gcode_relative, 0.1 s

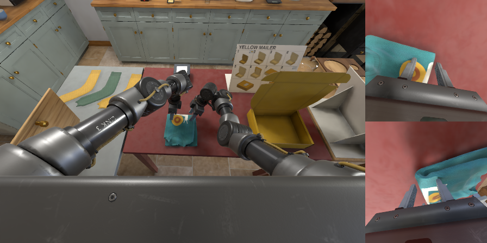R 567 -52 37, -11 38 -92, -99 2 12, 50. L 574 67 38, -10 15 -98, 99 -3 -11, 48. Base. Head 0 60. Camera 117 0 744, 50 0 -87, 0 -100 0

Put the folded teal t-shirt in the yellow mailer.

T1 G91 G1 X0.2 Y0.3 Z-0.6
T2 G91 G1 X-0.5 Y0.5 Z-0.7 A-0.2 B0.0 C0.1 S48.0
